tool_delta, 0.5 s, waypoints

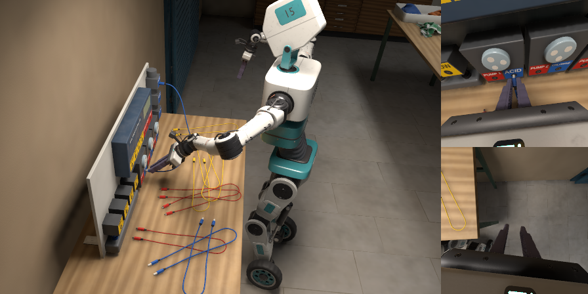R 179 1083 2197, -24 97 6, 26 0 97, 32. L -241 1198 1434, -74 67 5, 7 0 100, 12. Base. Camera 1274, 3 59 80, 100 -6 0

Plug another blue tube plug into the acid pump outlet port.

R500500500 L505501506500500500488 B500500500
